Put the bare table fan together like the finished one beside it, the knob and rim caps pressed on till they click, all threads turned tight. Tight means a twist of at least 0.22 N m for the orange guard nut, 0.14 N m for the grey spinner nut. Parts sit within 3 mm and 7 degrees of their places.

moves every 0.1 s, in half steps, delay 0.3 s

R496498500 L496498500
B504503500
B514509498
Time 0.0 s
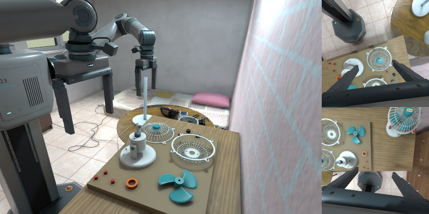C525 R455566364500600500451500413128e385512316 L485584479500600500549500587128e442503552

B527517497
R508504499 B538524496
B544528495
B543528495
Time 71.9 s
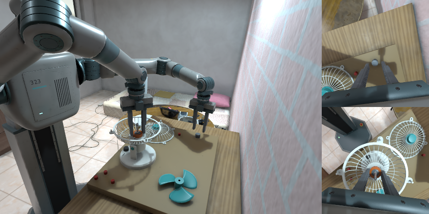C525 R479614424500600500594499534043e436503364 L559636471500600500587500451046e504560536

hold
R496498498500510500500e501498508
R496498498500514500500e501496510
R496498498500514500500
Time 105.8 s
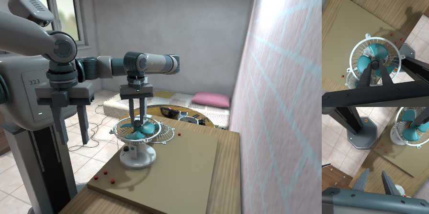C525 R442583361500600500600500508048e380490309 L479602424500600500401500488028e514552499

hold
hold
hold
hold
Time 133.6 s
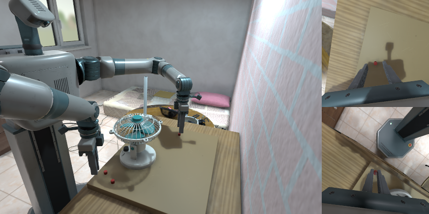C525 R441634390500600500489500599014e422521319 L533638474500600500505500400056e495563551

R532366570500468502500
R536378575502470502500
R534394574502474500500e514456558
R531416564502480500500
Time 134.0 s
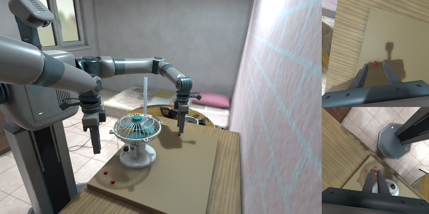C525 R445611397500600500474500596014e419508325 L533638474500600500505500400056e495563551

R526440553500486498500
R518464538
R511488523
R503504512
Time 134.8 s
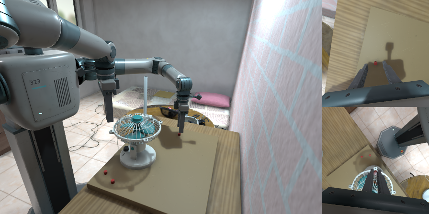C525 R453592412500600500458500591014e423501336 L533638474500600500505500400056e495563550

hold
hold
hold
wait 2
R496514500
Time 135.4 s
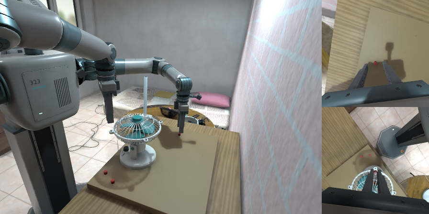C525 R453593412500600500458500591014e423501336 L533638474500600500505500400056e495563550

R496528500
R496538500
R498540500
R498534500
R498530500
R496526500
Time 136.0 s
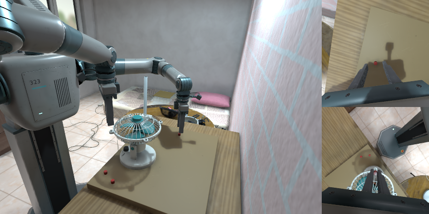C525 R453597412500600500459500591014e425504337 L533638474500600500505500400056e495563550

R496526500
R496526500
R498524500
hold
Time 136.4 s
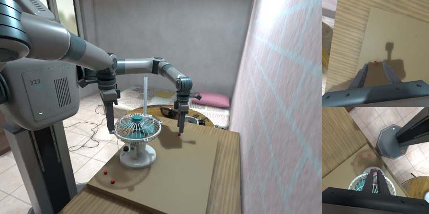C525 R453602412500600500459500591014e427506337 L533638474500600500505500400056e495563550

hold
R498510500
R498504500
R498502500
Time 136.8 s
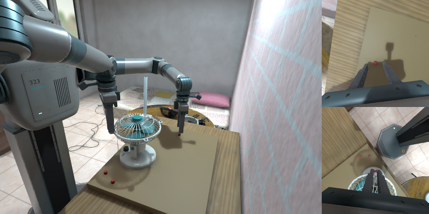C525 R453604412501600500459501591014e427506337 L533638474500600500505500400056e495563550

hold
hold
hold
hold
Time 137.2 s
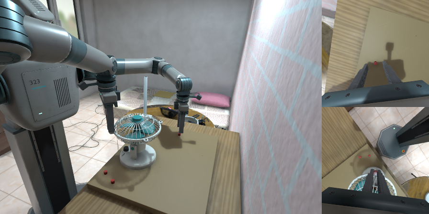C525 R453604412500600500458500591014e427507337 L533638474500600500505500400056e495563550

R498500502500500500516
hold
R498498500
R496494498
R496482498
R496468496
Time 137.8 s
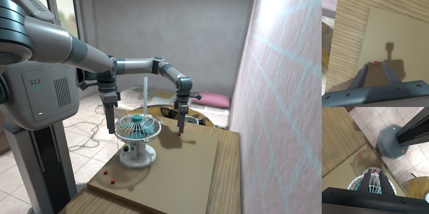C525 R453604412500600500458500591030e427507337 L533638474500600500505500400056e495563550

R500446482500502500500e474476483
R505436460500504500500e461476467
R513470423500508500500e456498441
R518522391500510500500e461530419
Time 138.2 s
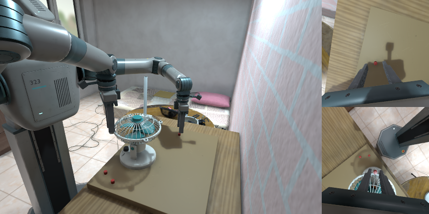C525 R453601412500600500458500591030e425505336 L533638474500600500505500400056e495563550

R520578381500514500500e475560417
R519612389500516500500e488578426
R514638415500516500500e506586446
R509648439500516500500
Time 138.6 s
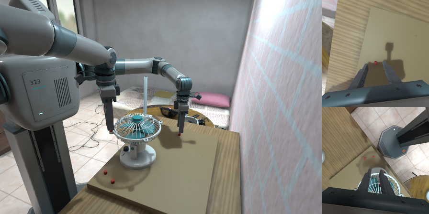C525 R456598400500600500462500593030e419507325 L533638475500600500505500400056e495563550

R502642462500514500500
R501624478498510498500 L498498500
R499596490498506498500
R496570496
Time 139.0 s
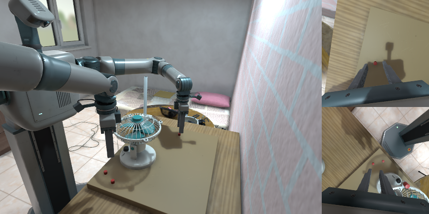C525 R458620386499600500471499596030e420521317 L533638474500600500505500400056e495563551

R496544500
R496524500
R498510500
R498504500
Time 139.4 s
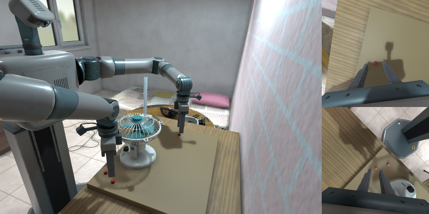C525 R459636384500600500475500597030e424530317 L533638474500600500505500400056e495563551

hold
hold
hold
R498514502
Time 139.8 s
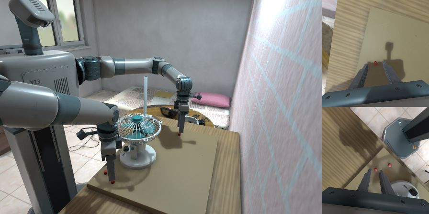C525 R459638384500600500475500597030e424531317 L533638474500600500505500400056e495563550

R498530502e510518503
R498540502e513526506
R498538502e512528503
R496528500e509522505
R496518500
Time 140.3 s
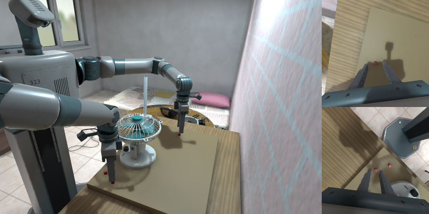C525 R459641384500600500475500597030e426533318 L533638474500600500505500400056e495563550

hold
R498502500
hold
hold
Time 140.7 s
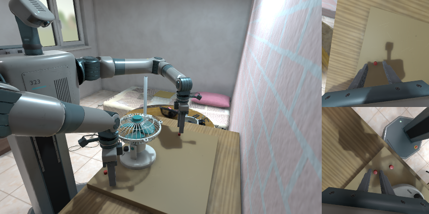C525 R458646385500600500474500597030e427536318 L533638474500600500505500400056e495563550

R498500500502502500470
hold
hold
R498498500500500500500
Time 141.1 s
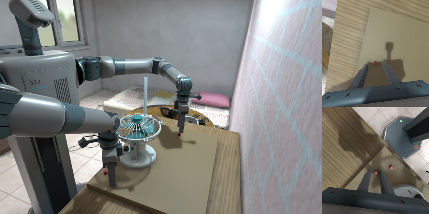C525 R459646385500600500475500597024e427536318 L533638474500600500505500400056e495563550

R498490500
R498474500
R494450495500504500500
R491424489500512500500
R488400479500532500500e458432479
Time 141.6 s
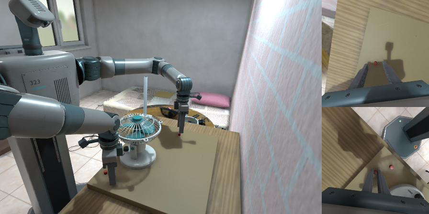C525 R459646385500600500475500597014e426535318 L533638474500600500505500400056e495563550

R490378467500554500500e444416478
R505372474500576500500e451410490
R533374496500590500500e474416517
R560382523500598500500e503424549
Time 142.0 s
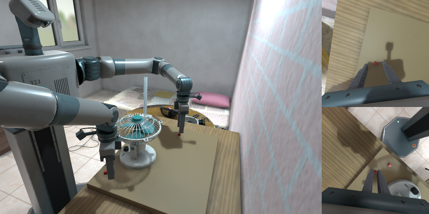C525 R458633383500600500485500599014e420525315 L533638474500600500505500400056e495563550

R580392541500602502500e524432571
R591400553500602500500
R594404559500600500500
R592410561500592498500
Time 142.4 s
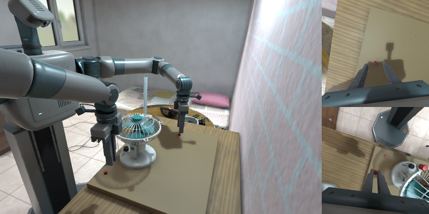C525 R464613382500600500534500594014e418512320 L533638474500600500505500400056e495563551

R586420558500578498500
R575438549500560498500
R562456539500540498500
R543476527500524500500
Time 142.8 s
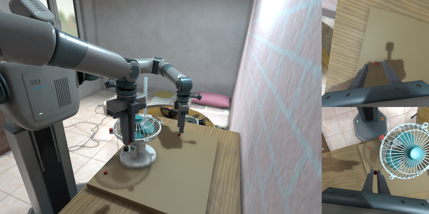C525 R479598391499600500578500562014e423503335 L533638474500600500505500400056e495563550

R526494517
R511506509
R504508504
R500506500500500498500
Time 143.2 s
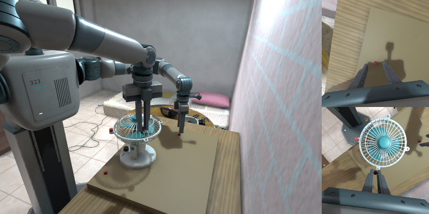C525 R489592398499600500590500543014e428502343 L533638474500600500505500400056e495563550

hold
hold
hold
hold
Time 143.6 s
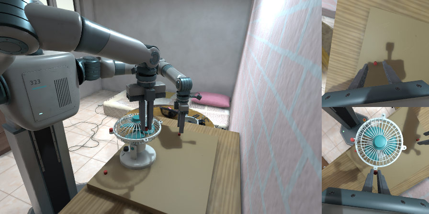C525 R491593399500600500591500542014e429503344 L533638474500600500505500400056e495563550

hold
R496498500
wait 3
R496512498
R496528498
R496538496
R498540498
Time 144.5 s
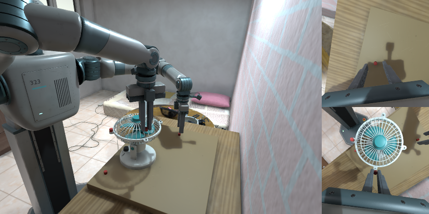C525 R491593399500600500591500542014e429503344 L533638474500600500505500400056e495563550

R498534498
R498530500
R498526500
R496528500
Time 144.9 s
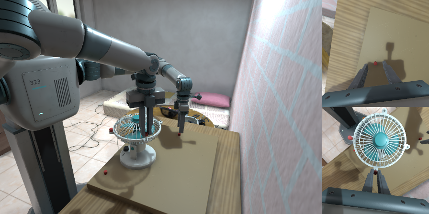C525 R491600398500600500591500542014e430506343 L533638474500600500505500400056e495563550

R496526500
R496524500
R496522500
hold
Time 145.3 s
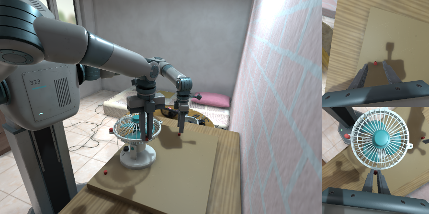C525 R491604398500600500591500542014e431508343 L533638474500600500505500400056e495563550

R496512500
R496504500
hold
R496502500
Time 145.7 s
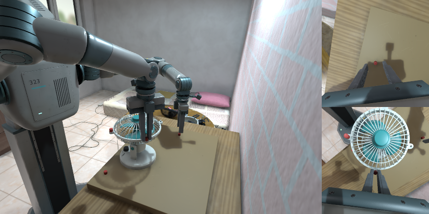C525 R491604398501600500591499542014e431508343 L533638474500600500505500400056e495563550

hold
hold
hold
R496500500500500500516
hold
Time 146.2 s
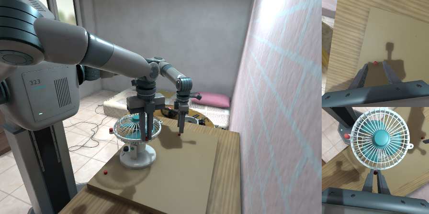C525 R491604398500600500591500542014e431508343 L533638474500600500505500400056e495563550

R496498500
R496494500
R496482500
R494466499500498500500
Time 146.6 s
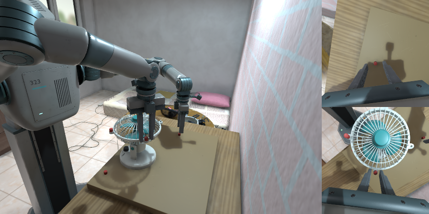C525 R491604398500600500591500542030e431508343 L533638474500600500505500400056e495563550

R484444498500486500500
R466428496500470500500
R434432494500442500500
R406450493500416500500
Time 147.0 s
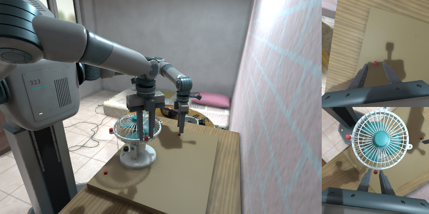C525 R490600398500600500590500543030e430506343 L533638474500600500505500400056e495563550

R390476493500398500500
R388498493500388500500e465510438
R392518494500384500500e475524441
R398532494500384502500e484534446
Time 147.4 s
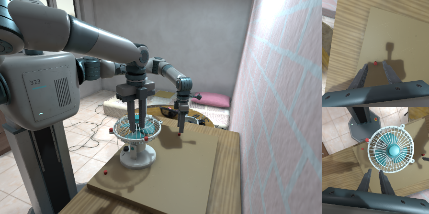C525 R478591397500600500566500575030e423502335 L533638474500600500505500400056e495563550

R408544496500384502500e494548451
R418556497500384502500e503558456
R430568496500382502500e511568461
R440578497500382500500e516576466
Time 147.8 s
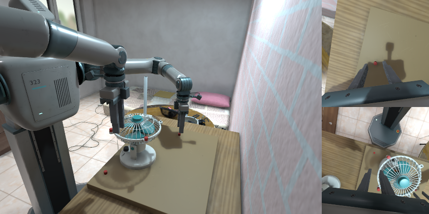C525 R461595397500600500507500600030e419506326 L533638474500600500505500400056e495563550

R452588497502382500500e521582472
R462596498502384500500
R472604499500384502500
R482610500500386500500
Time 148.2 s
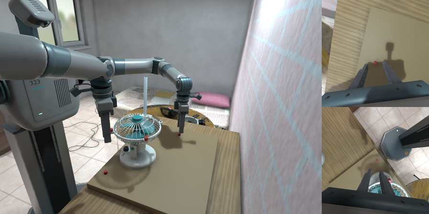C525 R452607396500600500444500583030e421517320 L533638474500600500505500400056e495563550

R488608501500398500500
R492600499500416500500e522576499
R494582499500444500500
R496562500
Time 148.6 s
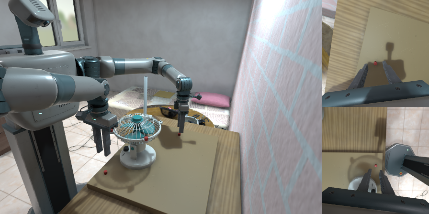C525 R448625396500600500406500534030e426532318 L533638474500600500505500400056e495563550

R498540500500488498500
R498522500
R498510500
R498502500500500500500
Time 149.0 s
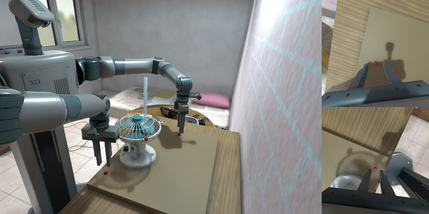C525 R448637396500600500400500510030e428540319 L533638474500600500505500400056e495563550

hold
hold
hold
R496516502
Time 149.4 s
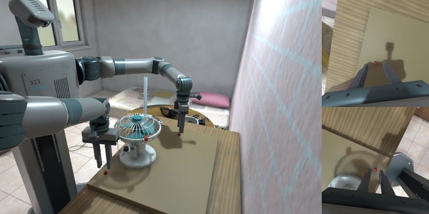C525 R448638396500600500400500509030e428541319 L533638474500600500505500400056e495563550

R496530502
R496542502
R496540502
R498530500
R498518500
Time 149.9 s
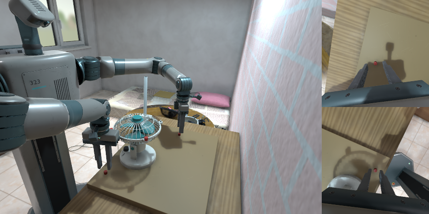C525 R448641396500600500400500510030e429544319 L533638474500600500505500400056e495563550

hold
hold
hold
hold
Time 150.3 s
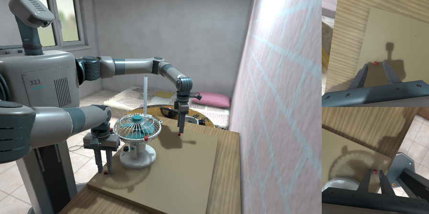C525 R448646396500600500400500510030e430548320 L533638474500600500505500400056e495563550

R496498500500500500470
hold
hold
hold
R498490500
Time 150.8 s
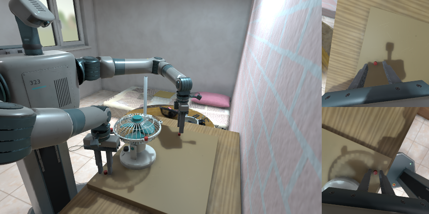C525 R448646396500600500400500510014e430548319 L533638474500600500505500400056e495563550

R498476500
R498452500500498498500
R498424500500496498500e487440494
R496394500500492500500
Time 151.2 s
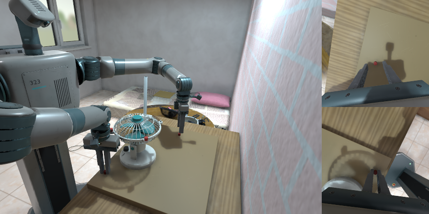C525 R448645396500600500400500510014e430547319 L533638474500600500505500400056e495563550

R498366500500486500500
R498348502500482502500
R498340504500478500500
R502340514500474502500e471402511
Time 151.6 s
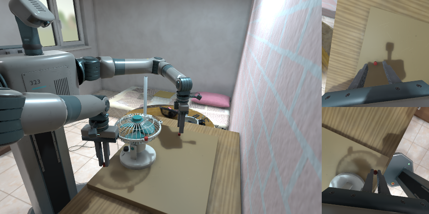C525 R448630396500600500400500506014e427536319 L533638474500600500505500400056e495563550

R509342531500472500500e481408526
R518356556500470500500e502420551
R526378588500470500500e527436578
R537410615500470502500e550454604
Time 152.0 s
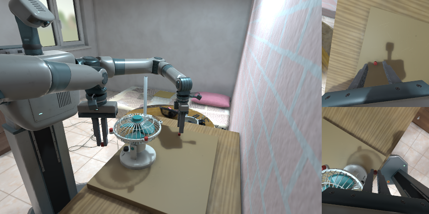C525 R449604398500600500400500492014e422519320 L533638474500600500505500400056e495563550

R545442634500472500500
R550472647500472500500
R551492651502474498500
R548506644502476498500
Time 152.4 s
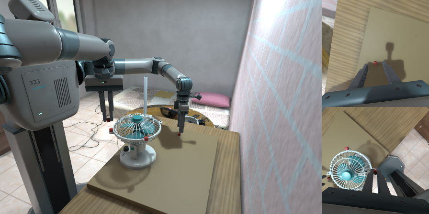C525 R455588414499600499403499476014e428510335 L533638474500600500505500400056e495563550

R542514630502480498500
R534520607502486498500
R527522582502490498500
R518522554
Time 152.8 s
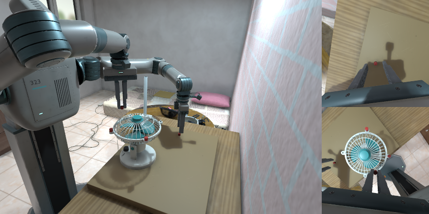C525 R463587438499600499407499463014e439512357 L533638474500600500505500400056e495563550

R509522531e512512534
R502518514
R500512504
R498506502
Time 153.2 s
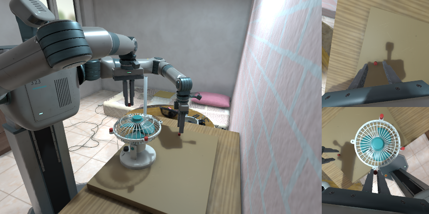C525 R467591449499600500409500459014e443515367 L533638474500600500505500400056e495563550

hold
hold
hold
hold
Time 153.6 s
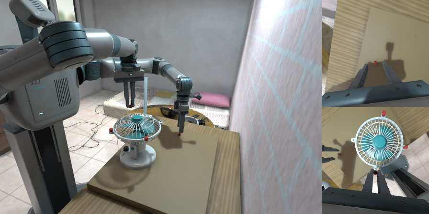C525 R467593450500600500409500459014e443515368 L533638474500600500505500400056e495563550

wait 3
R496512500 L494514499500500500474
R494526499 L492528499
R494538499 L492540499
R494540499 L494538499
R496536500 L496528500
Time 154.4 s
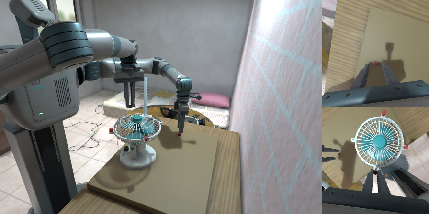C525 R467595450500600500409500459014e444516368 L533640474500600500505500400030e495564550

R496528500 L496518500
R496526500
R496528500
R496528500 L498498500
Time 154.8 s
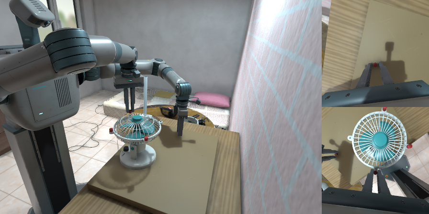C525 R467601450500600500409500459014e445520368 L532646474500600500505500400030e495566550

R496526500
R496520500
hold
R496512500
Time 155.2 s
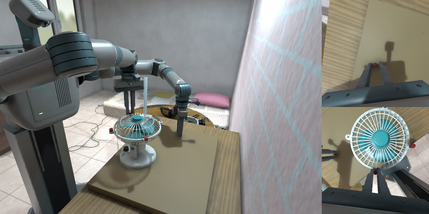C525 R467604450500600500409500459014e446521368 L532646474500600500505500400030e495566550

R496504500
R496502500
hold
hold
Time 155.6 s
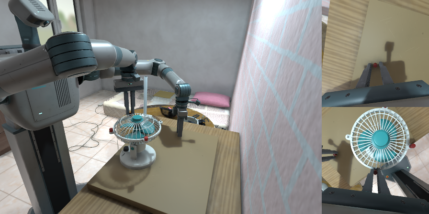C525 R467604450500600500409500459014e446521369 L532646474500600500505500400030e495566550

hold
hold
R496498500
hold
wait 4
